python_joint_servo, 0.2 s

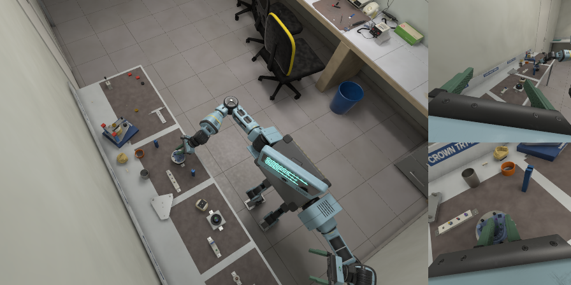R joints 148 94 -115 119 -129 61 56, 517 -534 931, 68 -27 -68, -35 -94 2, 24. L joints 33 73 64 118 -51 70 -26, 346 386 1273, 67 -74 -7, -71 -62 -33, 110. Torso joints 342. Base. Camera 779 183 2513, -28 -36 -89, -84 54 4
right.servo_j([2.579, 1.637, -2.014, 2.084, -2.254, 1.071, 0.972])
right.gripper.move(0.024)
left.servo_j([0.578, 1.278, 1.124, 2.064, -0.897, 1.223, -0.457])
left.gripper.move(0.110)
torso.move(0.342)
base.move(0.000, 0.000, 0.000)

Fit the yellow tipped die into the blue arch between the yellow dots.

right.servo_j([2.587, 1.633, -1.992, 2.086, -2.238, 1.095, 0.964])
